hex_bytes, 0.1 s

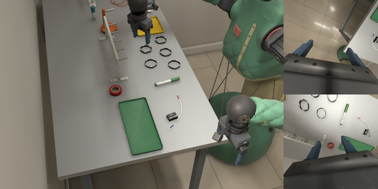R -8 949 1243, 7 99 8, 74 0 -68, 66. L 296 987 665, 0 100 0, -39 0 92, 110. Camera 2021, -1 73 68, 100 1 0

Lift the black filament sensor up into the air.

7AB89085383D86C69165C7FC7FC8008008007FF000
